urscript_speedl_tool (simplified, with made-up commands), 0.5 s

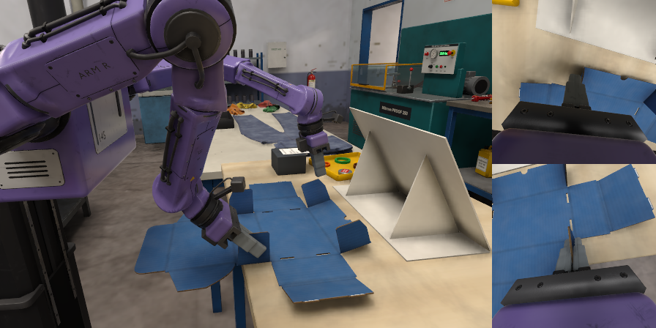R 10 373 572, 71 70 9, 13 0 -99, 6. L 204 311 855, 24 97 5, 19 0 -98, 0. Base. Camera 413, -1 31 95, 100 4 0

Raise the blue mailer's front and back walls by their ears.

right: speedl(in_tool([0.000, 0.000, 0.000, 0.00, 0.00, 0.00]), a=5)
right: rq_move(244)
left: speedl(in_tool([0.045, 0.030, 0.037, -0.03, 0.09, 0.08]), a=5)
left: rq_move(247)
set_base([0.000, 0.000, 0.000])
